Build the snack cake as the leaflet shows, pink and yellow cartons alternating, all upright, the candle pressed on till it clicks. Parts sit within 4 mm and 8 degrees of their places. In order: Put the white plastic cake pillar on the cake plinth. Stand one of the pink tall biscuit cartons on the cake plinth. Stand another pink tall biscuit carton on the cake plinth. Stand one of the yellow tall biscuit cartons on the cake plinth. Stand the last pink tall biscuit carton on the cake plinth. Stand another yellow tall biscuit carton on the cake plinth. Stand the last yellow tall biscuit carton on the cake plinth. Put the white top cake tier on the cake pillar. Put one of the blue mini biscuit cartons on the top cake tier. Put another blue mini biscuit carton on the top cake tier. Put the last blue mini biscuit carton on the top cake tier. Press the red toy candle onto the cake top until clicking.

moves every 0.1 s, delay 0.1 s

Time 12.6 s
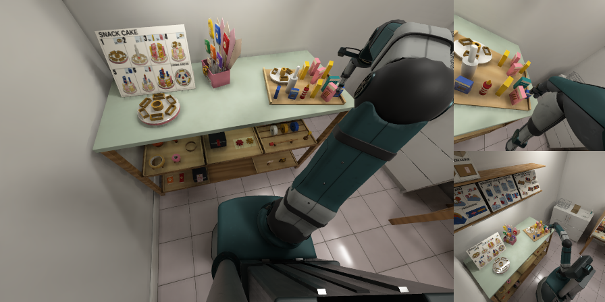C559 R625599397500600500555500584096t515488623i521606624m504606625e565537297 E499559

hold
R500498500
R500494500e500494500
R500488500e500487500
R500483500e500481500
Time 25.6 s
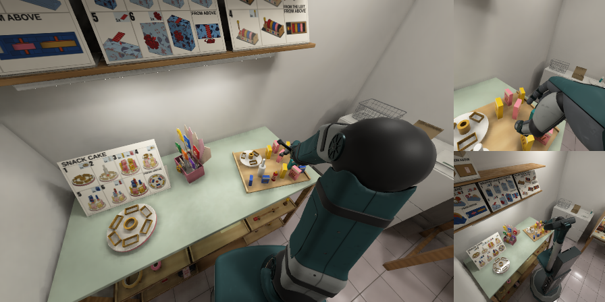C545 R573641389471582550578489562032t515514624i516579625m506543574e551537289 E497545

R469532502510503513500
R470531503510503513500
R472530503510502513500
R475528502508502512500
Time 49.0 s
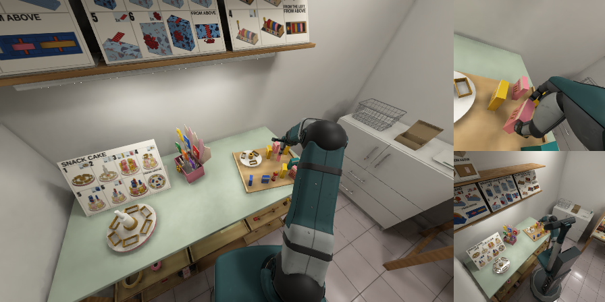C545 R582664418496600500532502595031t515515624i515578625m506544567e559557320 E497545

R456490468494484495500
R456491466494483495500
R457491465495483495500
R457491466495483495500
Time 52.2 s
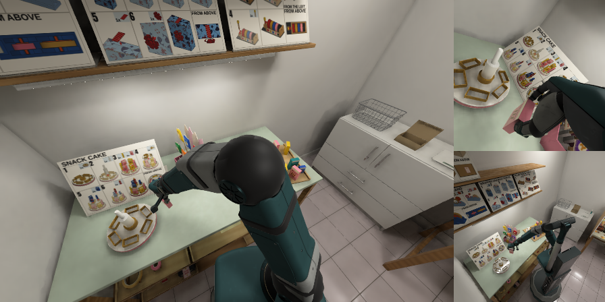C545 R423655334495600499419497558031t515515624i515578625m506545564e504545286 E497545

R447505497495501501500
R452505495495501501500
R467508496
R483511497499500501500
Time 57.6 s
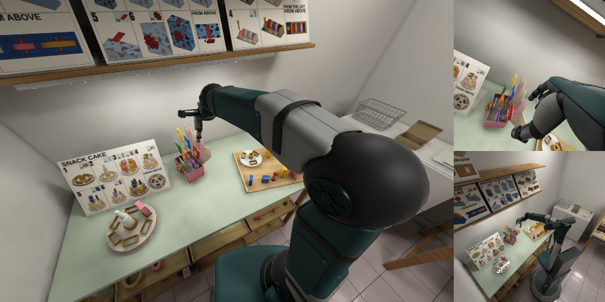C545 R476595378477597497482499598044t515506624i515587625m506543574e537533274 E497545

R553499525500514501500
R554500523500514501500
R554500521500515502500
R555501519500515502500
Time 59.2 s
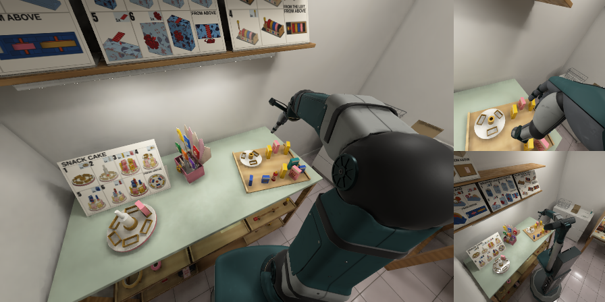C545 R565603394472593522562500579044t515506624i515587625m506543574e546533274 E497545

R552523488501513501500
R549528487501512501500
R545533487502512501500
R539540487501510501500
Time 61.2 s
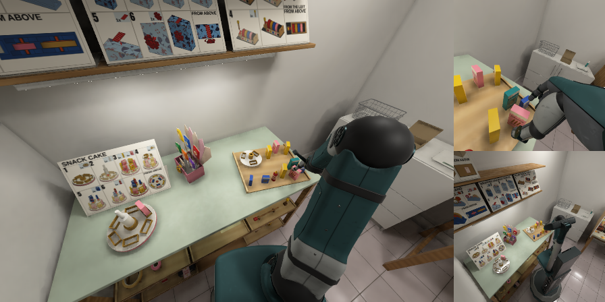C545 R601661383478592534584500554044t515506624i515587625m506543574e565544300 E497545

hold
R500500499501500500500
hold
R501501500500500500500
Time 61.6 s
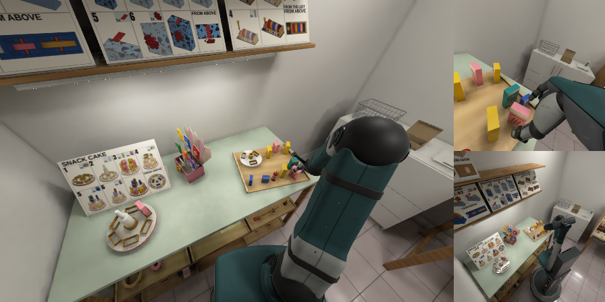C545 R601663383478591534584500554044t515506624i515587625m506543574e565545301 E497545

R500500500
hold
hold
R504504506t500505500i500494500
R507509511500501500500t500512500i500488500
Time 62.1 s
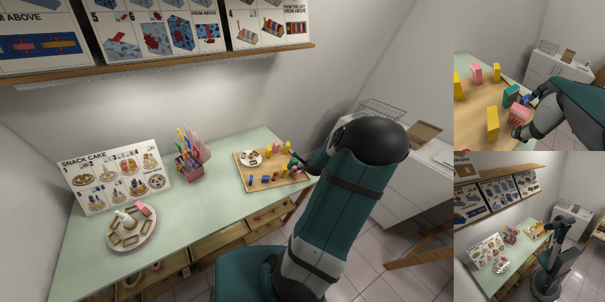C545 R602663384478591534584500554043t515507624i515586626m506543574e566545302 E497545

R507516512i500488500
R506521510501501500500t500510500i500495500
R503519505t500498500i500498500
R501515501t500501499i500495499m500500499
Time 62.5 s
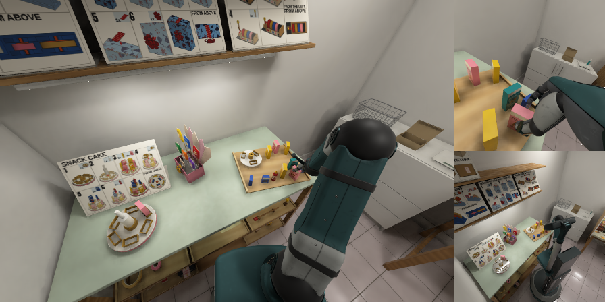C545 R604671388478591535585500553026t515518625i515575626m506543574e569551308 E497545

R501508500500500500500t500503500i500496500m500500501
Rm500500501
Rt500501500
Rt500505499i500494499m500500498
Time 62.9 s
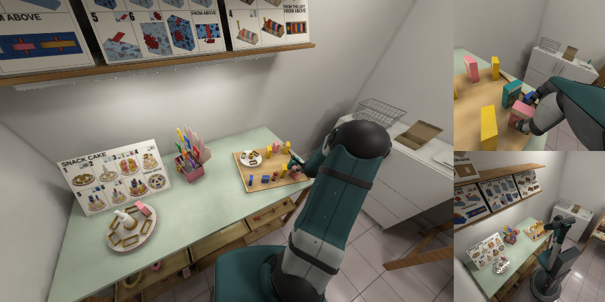C545 R604673388478591535585500553022t515520624i515572626m506543574e570552310 E497545

Rt500501500i500500499m500501500
Ri500501500
Rm500500501
hold
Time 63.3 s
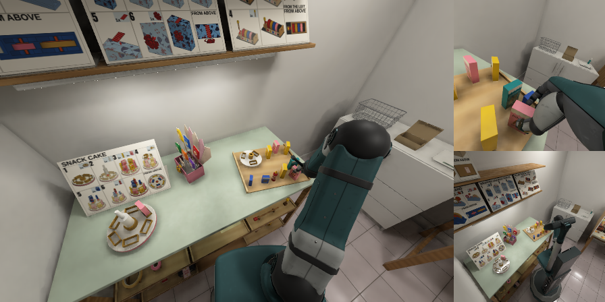C545 R604673388478591535585500553022t515521624i515572625m506543574e570552310 E497545

Rt500505500i500496500
hold
Rt500505500i500495500
Rt500504500i500496500
Rt500504500i500495500
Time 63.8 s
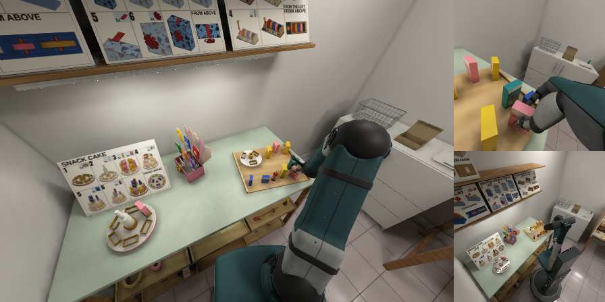C545 R604673388478591535585500553013t516527624i515567625m506543574e570552310 E497545

Rt500504500i500495500
Rt500504500i500495500
Rt500501500i500498500
Ri500499499m500500499
R500500500498497498500
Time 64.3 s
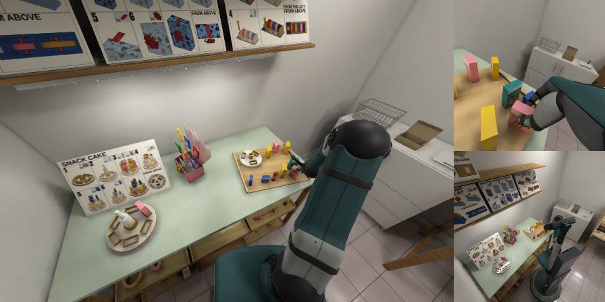C545 R604673388478591535585500553010t516529625i515564626m506543574e570552310 E497545

R499500501495494497500m500500498
R499500502493491495500
R500500503492489494500
R500500503492487493500
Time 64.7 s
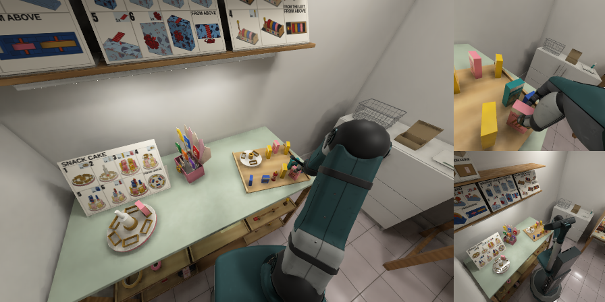C545 R604673388480595526579500562010t516529625i515564625m506543572e570552310 E497545

R499499502492487493500
R499499502492487493500
R499500502493487493500
R499500502494486492500
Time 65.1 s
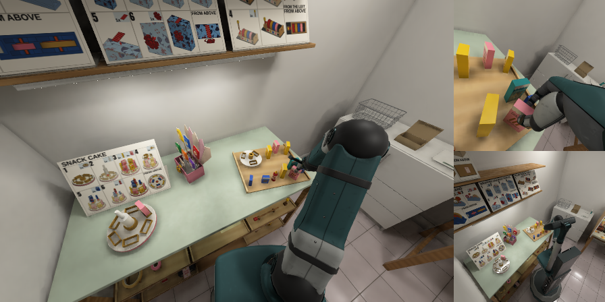C545 R604673388487599511566500576010t516529625i515564625m506543572e569552311 E497545

R498500501494486492500
R498500502495487492500t499501499
R498500502496487492500
R498500501496486492500
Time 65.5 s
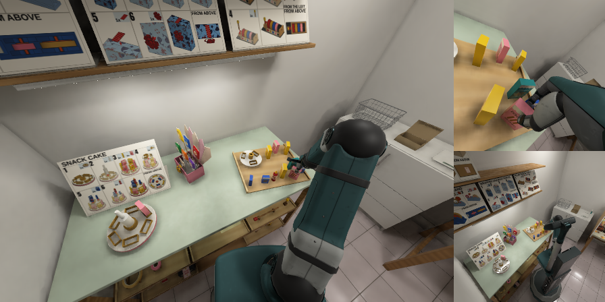C545 R604673389498600501549500587010t515529624i515564625m506543572e569553311 E497545

R498500501496486491500
R499500501497487492500
R499500501497489493500
R498500500498491494500t501502500
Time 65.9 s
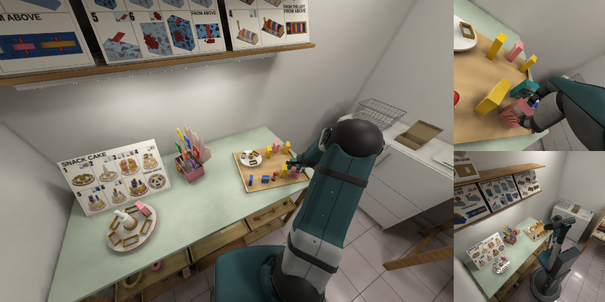C545 R604673389511599497531500595010t515529624i515564625m506543572e568553311 E497545

R498500500499493495500
R499500500499496497500
hold
hold
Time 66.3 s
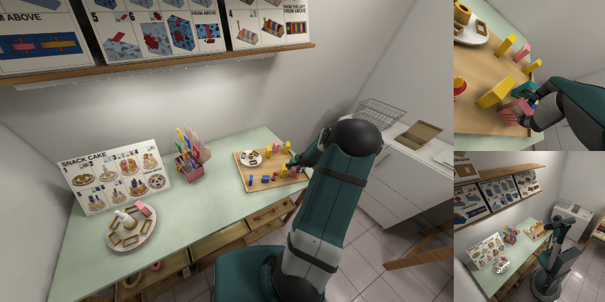C545 R604673389517598496523500597010t515529624i515564625m506543572e568553312 E497545

Rt500501500
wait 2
E509504
E532513
E560525
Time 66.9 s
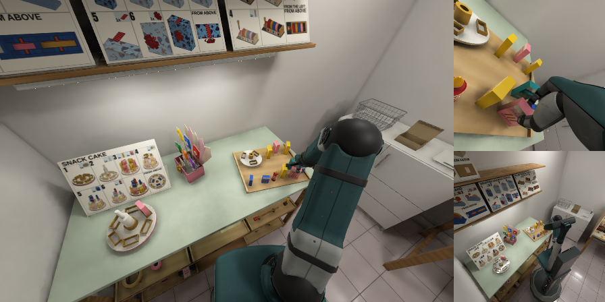C545 R607673387517598496524500597010t515529624i515564625m506543572e569552310 E498545

E579533
E576531
E553521
hold
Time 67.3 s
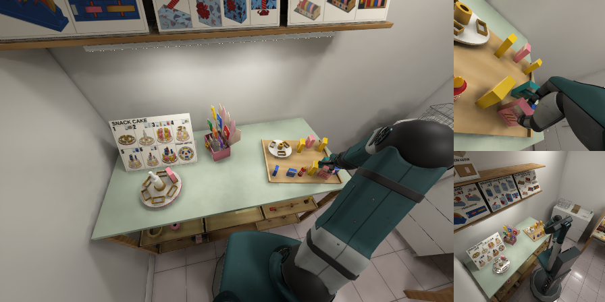C552 R649670350515598491552500585010t515529624i515564625m506543572e590550288 E515552

hold
hold
hold
hold
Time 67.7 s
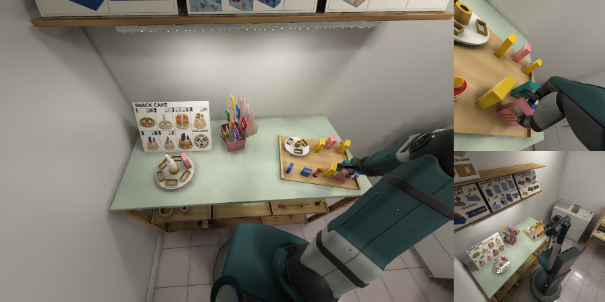C553 R656670341514598490558500582010t515529624i515564625m506543572e593549283 E519554

hold
Rt500503499i500498500
R500498500t500506498i500495499m500500497
R500486500
R500472500t500506499i501494499m500500497
R500459500m500500497
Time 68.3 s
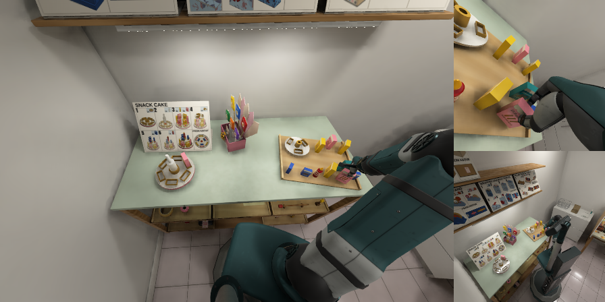C553 R656664341514598490557500582009t515530624i515563625m506544569e591547281 E519554

R498451501m500500497
R489453506499497500500i501494498m500500497
R477460512498493500500
R466468517498491500500
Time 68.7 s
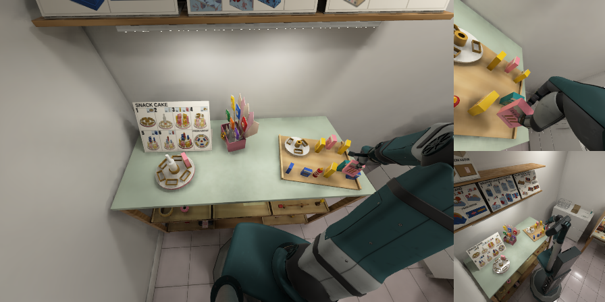C553 R651645343515598490553501585009t515530624i516563625m507544566e581539274 E519554

R458474519498489500500m500501499
R454477519497488500500
R453479519497487500500
R451480517497487500500
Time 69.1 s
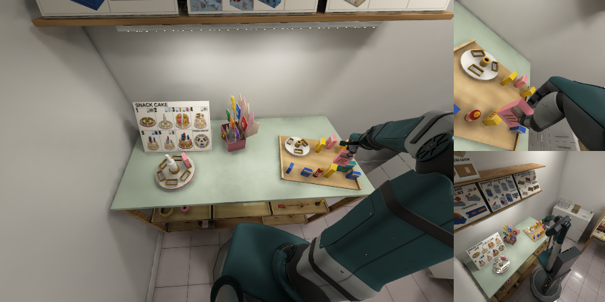C553 R633635351517598489538504592009t515530624i516563625m507545565e571534270 E519554

R450480515498487500500
R449480513498487500500
R448481511497486500500
R447481509497486500500
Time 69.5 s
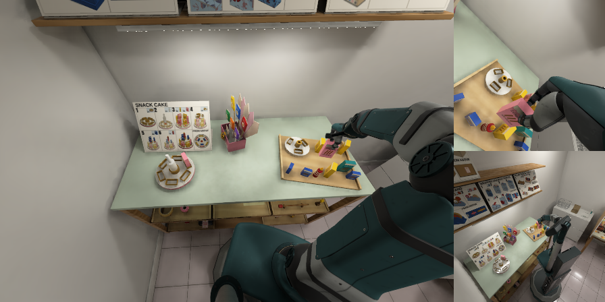C553 R613626356521597489519507598009t515530624i516563625m507545565e562531264 E519554

R447481507497486500500
R446481504498486500500
R446481502498485499500
R446480500498485499500
